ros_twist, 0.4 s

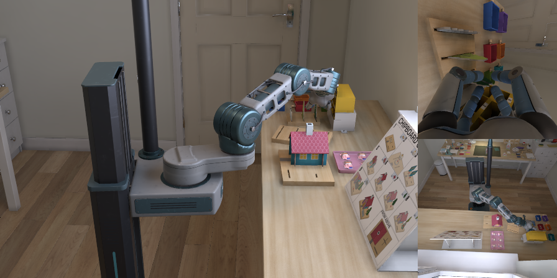R 607 609 102, 9 82 -57, 74 33 58, 30, tips 0 -24 157, 25 0 158, 0 24 158, -24 0 157. Base. Camera 108 -1387 856, 2 91 -42, 100 -3 -2

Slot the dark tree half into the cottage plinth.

twist: {linear: {x: 0.001, y: 0.000, z: -0.024}, angular: {x: 0.00, y: 0.00, z: 0.00}}
gripper: {position: 0.030}
thumb: {thumb_x: 0.000, thumb_y: 0.000, thumb_z: 0.000}
index: {index_x: 0.000, index_y: 0.000, index_z: 0.000}
middle: {middle_x: 0.000, middle_y: 0.000, middle_z: 0.000}
ring: {ring_x: 0.000, ring_y: 0.000, ring_z: 0.000}
cmd_vel: {linear: {x: 0.000, y: 0.000}, angular: {z: 0.000}}
